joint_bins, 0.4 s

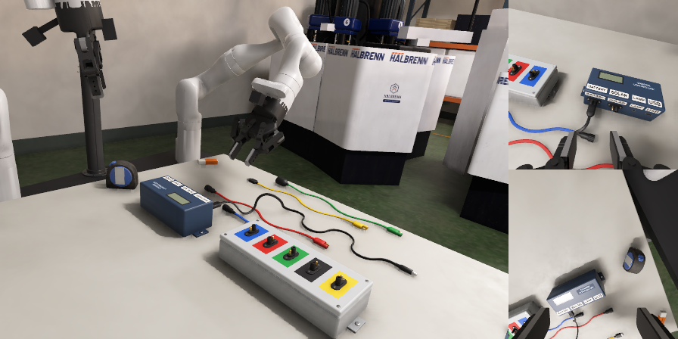R joints -21 1 -29 94 -8 80 48, 393 -240 268, 8 15 -99, -82 57 2, 85. L joints -19 54 -63 81 4 46 58, 580 -4 135, 0 -73 -68, -99 -10 10, 36. Camera 1032 -620 383, -53 77 -35, 80 59 9

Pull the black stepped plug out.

128 128 128 128 128 128 128 255 135 175 110 105 142 139 182 107
